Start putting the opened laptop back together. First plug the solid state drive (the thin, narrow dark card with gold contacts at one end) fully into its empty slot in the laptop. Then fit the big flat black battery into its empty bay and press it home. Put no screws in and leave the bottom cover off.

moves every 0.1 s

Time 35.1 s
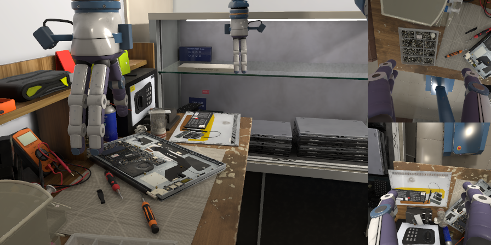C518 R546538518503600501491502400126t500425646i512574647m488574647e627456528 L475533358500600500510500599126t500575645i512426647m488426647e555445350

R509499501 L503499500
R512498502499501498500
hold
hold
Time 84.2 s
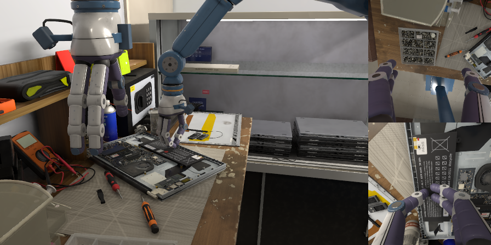C518 R493587473500600500429500430003t500490645i512509646m488509647e555470466 L474533358500600500510500599126t500575645i512426647m488426647e555445350

hold
hold
R503499500
hold
hold
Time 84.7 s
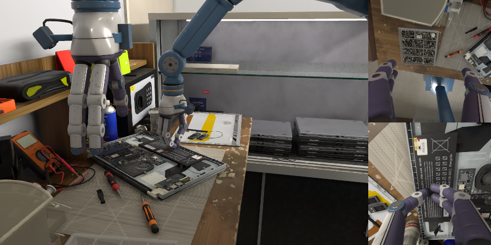C518 R493587473500600500429500430003t500489645i512509646m488509647e555470466 L474533358500600500510500599126t500575645i512426647m488426647e555445350

hold
hold
hold
R502498500t500498500i500501500m500501500
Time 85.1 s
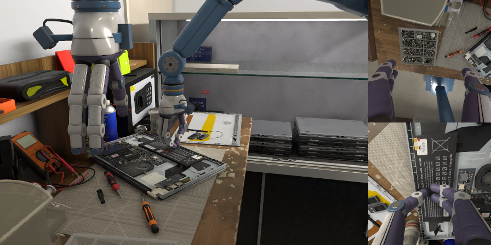C518 R493587473500600500429500430003t500489645i512510646m488510647e555470466 L475533358500600500510500599126t500575645i512426647m488426647e555445350

R502492500t500487500i500513500m500513500
R503484500t500475500i500523500m500523500
R503476499t500470500i500528501m500531500
R502471499t500467500i500533501m500534500
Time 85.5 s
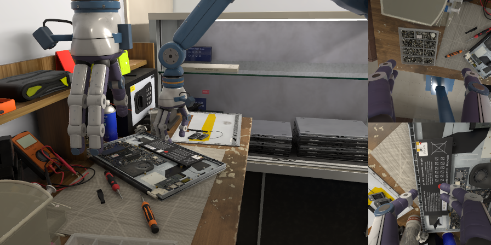C518 R494580473500600500429500430054t500463646i512533647m488535647e557465466 L474533358500600500510500599126t500575645i512426647m488426647e555445350

R502470500i500525500
R502471500
R502474500
R502479500
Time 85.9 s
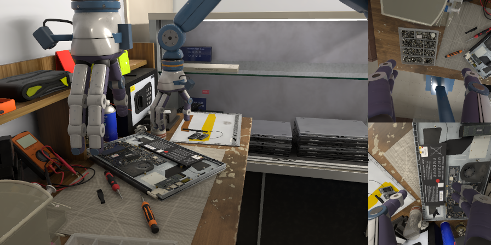C518 R493569473499600500429500430091t500445646i512553647m488553647e560457465 L474533358500600500510500599126t500575645i512426647m488426647e555445350

R502488500
R502495500
hold
hold
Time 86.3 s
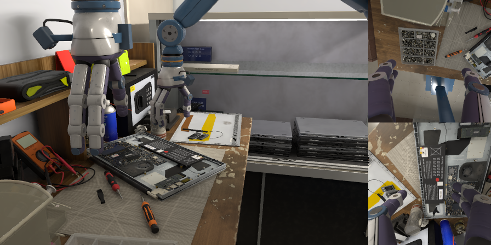C518 R493567473500600500429500430092t500445646i512554647m488553647e561456465 L474533358500600500510500599126t500575645i512426647m488426647e555445350

hold
R503499500
hold
hold
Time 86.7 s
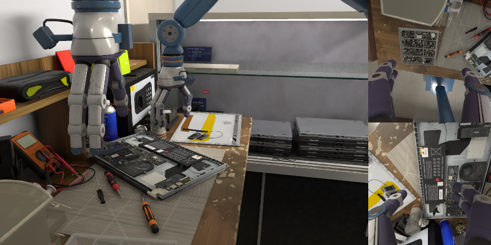C518 R493567473500600500429500430092t500445646i512554647m488553647e561456465 L475533358500600500510500599126t500575645i512426647m488426647e555445350

hold
hold
hold
hold
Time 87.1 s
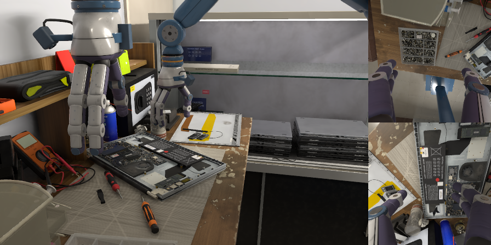C518 R493567473500600500429500430092t500445646i512554647m488553647e561456465 L474533358500600500510500599126t500575645i512426647m488426647e555445350

done
